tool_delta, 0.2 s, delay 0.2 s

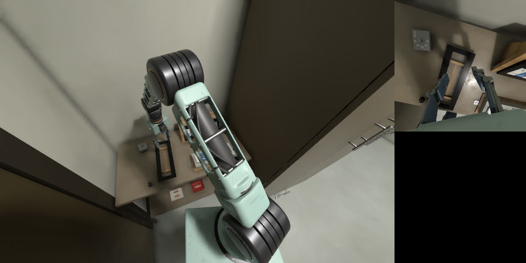R -202 635 477, 1 100 -1, 64 0 76, 69. Base. Camera 725, 0 75 66, 100 0 0

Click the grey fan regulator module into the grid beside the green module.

R573450500500501532500
